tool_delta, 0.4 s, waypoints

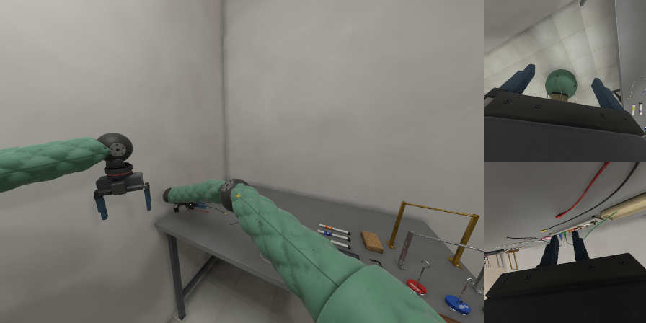R -239 538 902, 73 54 43, -49 -3 87, 26. L -373 300 467, 0 100 0, 90 0 43, 110. Camera 594, 0 27 96, 100 -1 0

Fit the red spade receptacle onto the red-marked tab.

R527499537508498500500 L499501499500500500500
